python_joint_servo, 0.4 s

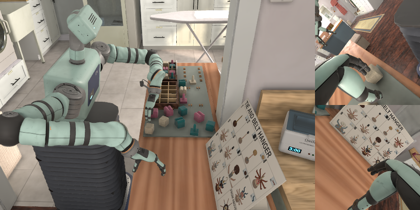R joints 81 123 -81 130 -112 46 -154, 415 -420 144, 0 0 -100, 100 0 0, 81, tips 13 -10 103, 18 89 104, 3 90 105. L joints 73 44 -60 118 106 -73 5, 376 -15 72, 0 0 -100, 15 99 0, 49, tips 13 -8 104, 18 -70 105, 4 -71 105. Torso joints 195. Base. Camera 515 -1033 849, -8 82 -57, 100 8 -3
right.servo_j([1.410, 2.141, -1.409, 2.270, -1.948, 0.808, -2.691])
right.gripper.move(0.081)
right.move_thumb(0.013, -0.010, 0.103)
right.move_index(0.018, 0.089, 0.104)
right.move_middle(0.003, 0.090, 0.105)
left.servo_j([1.281, 0.769, -1.051, 2.060, 1.853, -1.273, 0.088])
left.gripper.move(0.049)
left.move_thumb(0.013, -0.008, 0.104)
left.move_index(0.018, -0.070, 0.105)
left.move_middle(0.004, -0.071, 0.105)
torso.move(0.195)
base.move(0.000, 0.000, 0.000)

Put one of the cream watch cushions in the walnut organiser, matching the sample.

right.servo_j([1.412, 2.137, -1.404, 2.274, -1.958, 0.819, -2.683])
left.servo_j([1.275, 0.776, -1.048, 2.062, 1.856, -1.271, 0.081])
left.move_middle(0.004, -0.070, 0.105)
base.move(-0.001, -0.034, 0.000)
